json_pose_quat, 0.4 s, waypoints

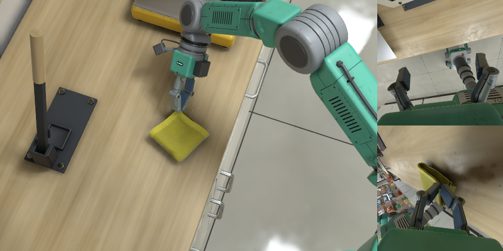R 555 -401 44, -5 72 -69, -39 -65 -65, 3. L 496 188 348, 0 0 -100, 0 -100 0, 116. Base. Camera 321 190 1377, 13 -38 -92, -93 -37 2
{"right": {"position": [0.555, -0.401, 0.044], "rotation": [0.381, -0.903, 0.170, 0.102], "gripper": 0.003}, "left": {"position": [0.496, 0.188, 0.348], "rotation": [0.001, -1.000, 0.000, 0.001], "gripper": 0.116}, "base": [0.000, 0.000, 0.000]}

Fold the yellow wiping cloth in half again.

{"right": {"position": [0.559, -0.401, 0.039], "rotation": [0.384, -0.906, 0.155, 0.085], "gripper": 0.000}, "left": {"position": [0.496, 0.188, 0.349]}}
